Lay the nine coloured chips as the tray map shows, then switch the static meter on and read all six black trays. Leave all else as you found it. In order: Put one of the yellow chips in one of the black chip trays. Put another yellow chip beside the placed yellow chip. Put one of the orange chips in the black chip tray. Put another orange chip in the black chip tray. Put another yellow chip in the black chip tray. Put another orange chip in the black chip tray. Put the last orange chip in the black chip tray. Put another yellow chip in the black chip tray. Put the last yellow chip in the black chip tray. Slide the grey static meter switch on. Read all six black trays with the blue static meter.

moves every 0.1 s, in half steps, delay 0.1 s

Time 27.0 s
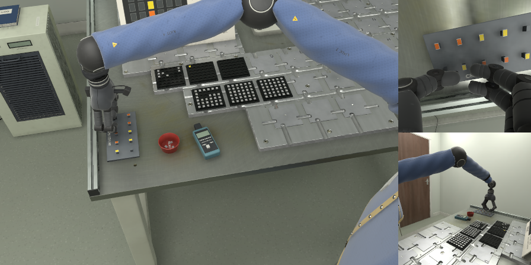C552 R420756465500600500491500400013t500482659i515517660m485517660e532649462

hold
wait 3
R503498497
hold
R502498499
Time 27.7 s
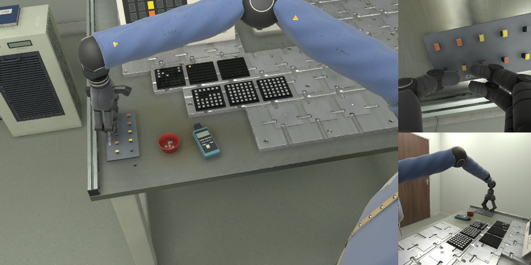C552 R420757466500600500491500400013t500482659i515517660m485517660e532649462

hold
hold
R502506499
R502512499
R502512499
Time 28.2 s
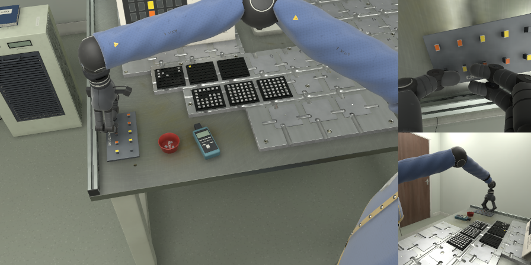C552 R420758466500600500491500400013t500482659i515517660m485517660e532649463

R501506496
R501500496
hold
hold
hold
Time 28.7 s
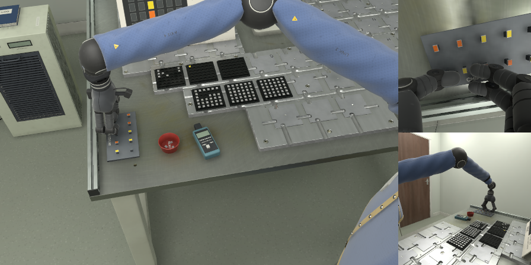C552 R420759466500600500491500400013t500482659i515517660m485517660e532650463

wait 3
Rt500506500i500495500m500495500
hold
Ri500495500
Rt500504500i500495500m500495500
Rt500503500i500495500m500495500
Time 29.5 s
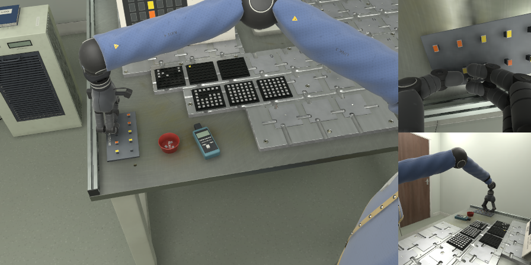C552 R420759466500600500491500400000t500488659i515511660m485511660e532650463

Rt500504500i500495500m500495500
Rt500500499i500499499m500501500
hold
Rm500502500
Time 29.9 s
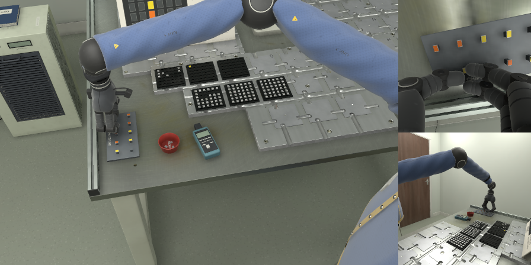C552 R420759466500600500491500400000t500488659i515510661m485510660e532650463

Rt500502499i500498499m500499500
hold
R502494499
R502486499i500497499
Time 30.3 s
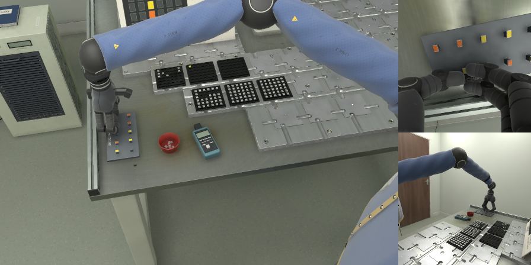C552 R420759466500600500491500400000t500489659i515511661m485509660e532650463

R506472501
R512460509
R522458518500504500500
R529466526500512500500
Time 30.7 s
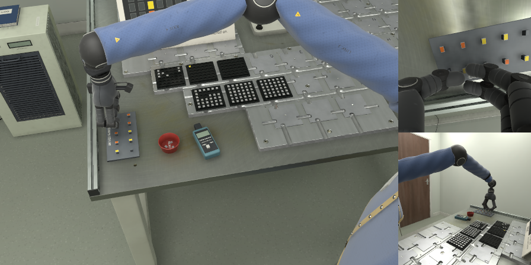C552 R423752468500600500490500400000t500489659i515510661m485509660e535645465

R540480539500526498500
R558490556500542498500e539492561
R574494570500554500500
R581494580500558500500
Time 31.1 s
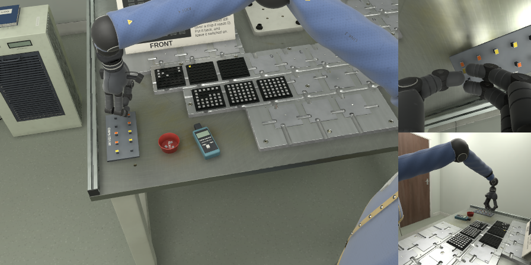C552 R434750480499600500463500407000t500489659i515510661m485509660e545642479

R585496583500560498500
R583496580500562498500e566510582
R583498580500562498500e572508577
R583496580500560498500e571512573
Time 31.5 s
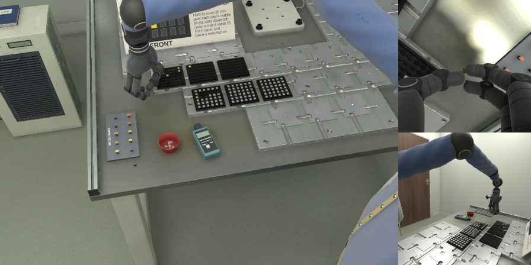C552 R454750500499600500423500437000t500489659i515510661m485509660e561642499

R585496581500560498500e572500561
R585496581498562500500e570490552
R583496580498562500500e572500553
R583498582500560498500e571516556
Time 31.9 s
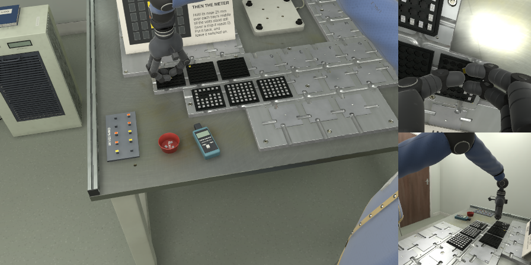C552 R469749515499600500404499472000t500489659i515510661m485509660e578641512

R575498574500554498500e562522550
R560498558500544498500e551516537
R547500542500532498500e537512526
R537502534502520499500
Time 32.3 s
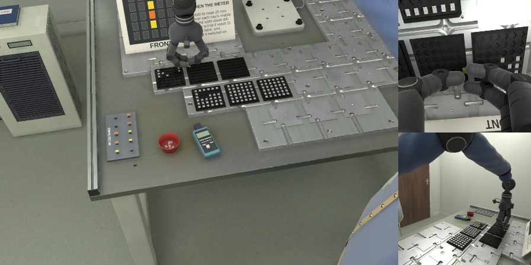C552 R483750529500600500400500505000t500489659i515510661m485509660e591643521

R532510528502510500500
R531522526
R524528520500500498500
R512524509
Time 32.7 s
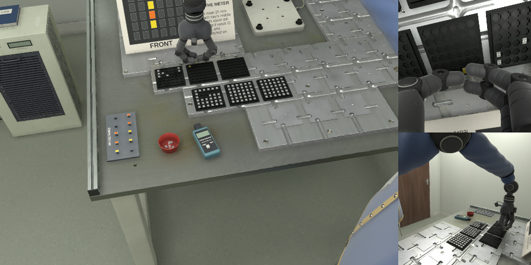C552 R489754535500600500400500509000t500489659i515510661m485509660e596646525

R502514500
hold
hold
hold
hold
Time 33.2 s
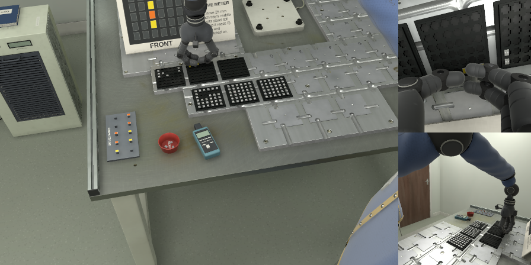C552 R489757536500600500400500509000t500489659i515510661m485509660e596647525

hold
hold
hold
R499496496
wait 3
R500500498
R500504498
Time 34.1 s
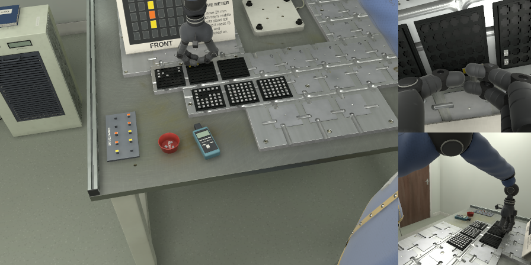C552 R489757535500600500400500509000t500489659i515510661m485509660e595648525

hold
R500498498500500502500
hold
hold
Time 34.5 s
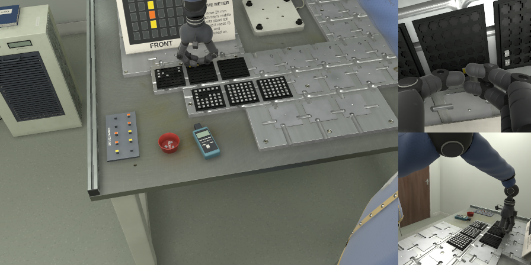C552 R489757536500600500400500509000t500489659i515510661m485509660e596648526

hold
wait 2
Rt500501500i500498499
Rt500501500i500499500
Rt500498500i500502500m500502500
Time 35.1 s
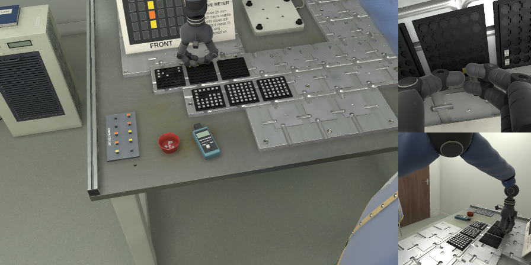C552 R489757536500600500400500509000t500489659i515510661m485509660e596648526

Rt500497500i500503500m500503500
Rt500495500i500505500m500505500
Rt500494499i500506499m500507500
hold
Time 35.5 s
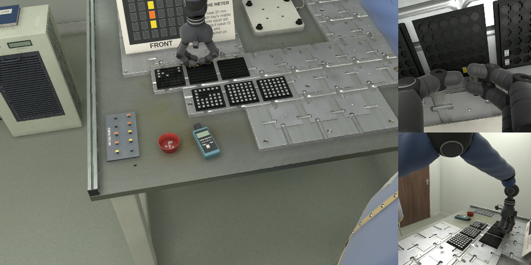C552 R489757536500600500400500509009t500483659i515516660m485515660e596648526

Rt500498500
Ri500501500
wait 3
R499484496
R496472491
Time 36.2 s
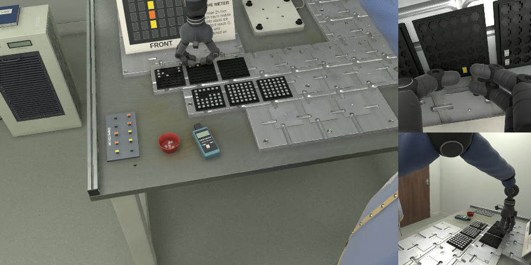C552 R489757536500600500400500509012t500482659i515517660m485517660e596648526

R485462478500498500500e480482483
R475464467500494498500
R465472458500486498500
R459484451500474500500
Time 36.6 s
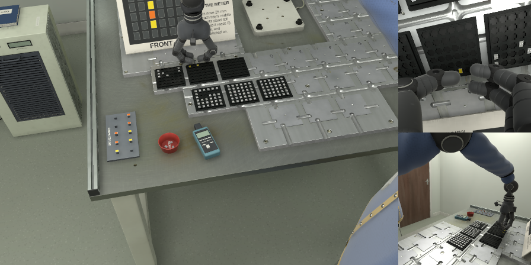C552 R485750531500600500400500506012t500482659i515517660m485517660e591643521

R446494433500458500500e445492466
R434496418500448500500e429490454
R424496407500442500500e421490444
R421496404500440502500e422494442
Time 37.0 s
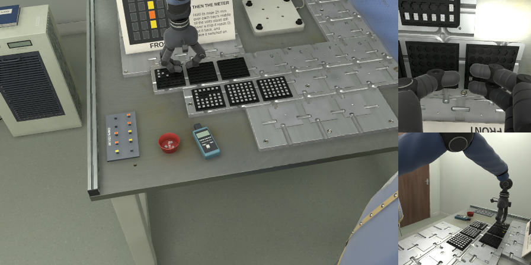C552 R473750517501600500403501474012t500482659i515517660m485517660e578640512

R422496407500440502500e421494437
R422496407500442502500e422496433
R422498407500442500500e420498425
R422498407500440500500e421500421
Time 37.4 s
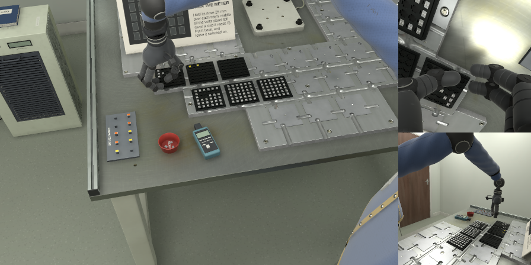C552 R456749497500600500423500436012t500482659i515517660m485517660e562638497

R422496405500440502500e424500417
R424496407500442502500
R423498409501442502500
R427498412501444502500
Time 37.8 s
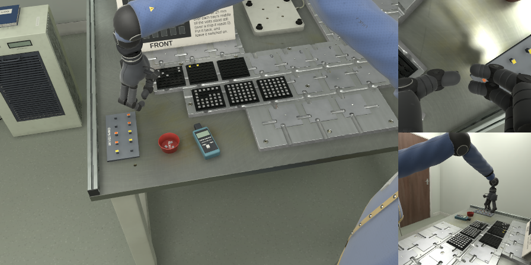C552 R439749478501600500458500409012t500482659i515517660m485517660e546638478

R440498426500454502500
R456498444500466502500
R465502456500478502500e462530462
R468508461500488502500e463538468
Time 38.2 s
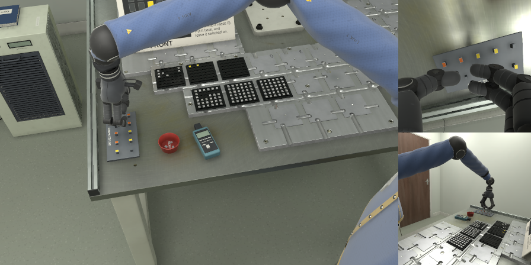C552 R427750463500600500488500401012t500482659i515517660m485517660e537640465

R472520464
R479528470
R486526480
R496518491
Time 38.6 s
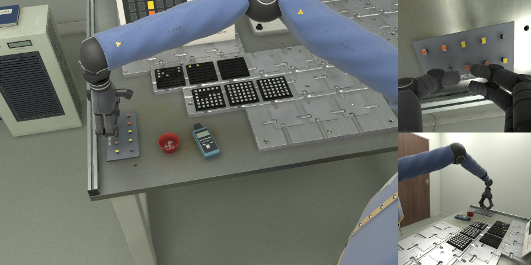C552 R422754457500600500492500400012t500482659i515517660m485517660e532646461

R500508498
hold
hold
hold
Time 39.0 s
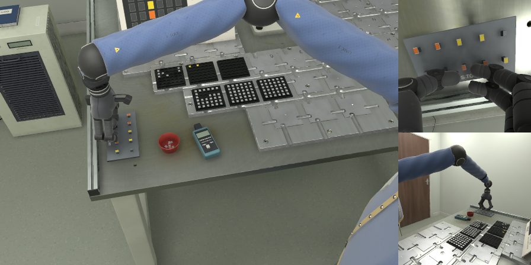C552 R421756457500600500491500400012t500482659i515517660m485517660e532647462

hold
hold
hold
R502498499
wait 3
R502506499
R504514499
R502512499
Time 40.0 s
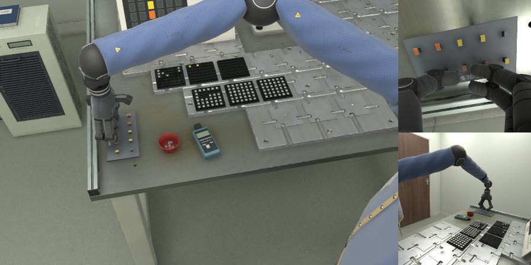C552 R422758457500600500491500400012t500482659i515517660m485517660e532647462

R500504498
R501500496
hold
hold
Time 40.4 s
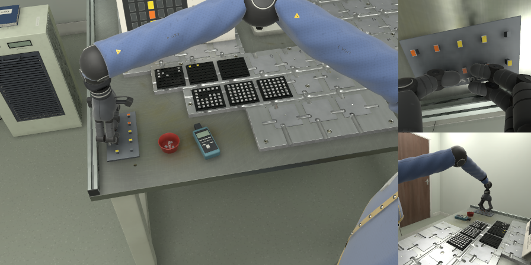C552 R422759457500600500491500400012t500482659i515517660m485517660e532648463

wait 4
Rt500505500i500495500m500495500
hold
Rt500505500i500495500
Rt500504500i500495500m500495500
Rt500504500i500495500m500495500
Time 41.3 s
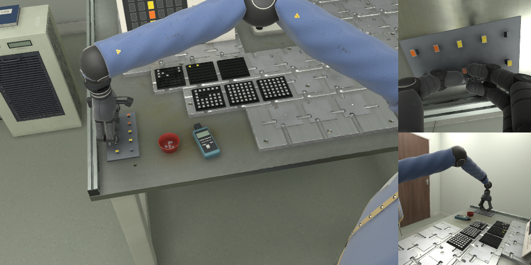C552 R422759457500600500491500400002t500487659i515512660m485513660e532648463

Rt500504500i500495500m500495500
Rt500500499i500499499m500500499
hold
Rm500502500
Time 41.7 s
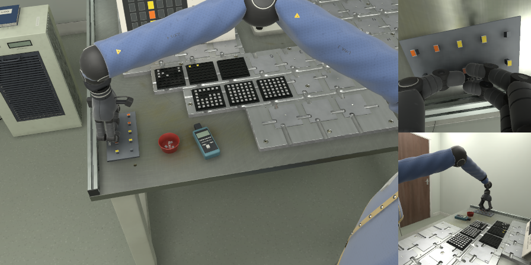C552 R422759457500600500491500400000t500489659i515510661m485509659e532648463

Rt500502499i500498499m500499500
hold
R502494499
R502486499
